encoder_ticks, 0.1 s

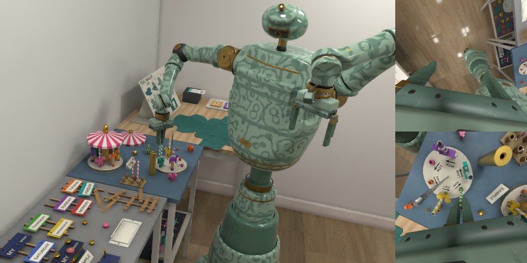R joints 20 85 -60 118 79 -66 150, 257 -420 119, 0 0 -100, 100 -2 0, 7. L joints 9 140 0 125 161 -83 47, 300 350 502, 0 0 -100, 0 -100 0, 110. Torso joints 467. Base. Camera 1250 880 948, -62 -66 -42, -76 65 11
2271,3012,1361,3391,2948,1299,3753,7,2151,3641,2050,3472,3881,1104,2586,110,467,0,0,2048

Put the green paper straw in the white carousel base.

2270,3011,1360,3390,2947,1300,3752,12,2151,3641,2050,3472,3881,1104,2586,110,467,0,0,2048
